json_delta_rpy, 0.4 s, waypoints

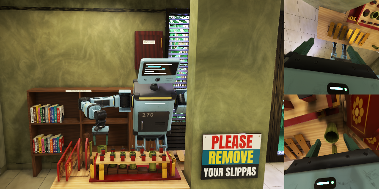R 439 -419 899, 0 0 -100, 0 -100 0, 74. L 430 266 1234, 0 0 -100, 0 -100 0, 110. Base. Camera 2142 -248 1538, -98 7 -17, 7 100 1

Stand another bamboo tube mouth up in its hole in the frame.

{"right": {"position": {"x": 0.0, "y": 0.3, "z": -29.9}, "rotation": {"roll": 0.0, "pitch": -0.1, "yaw": 0.0}}, "left": {"position": {"x": 0.3, "y": 0.1, "z": -0.5}}, "base": {"forward": -0.2, "left": 0.0, "turn_left": 0.0}}
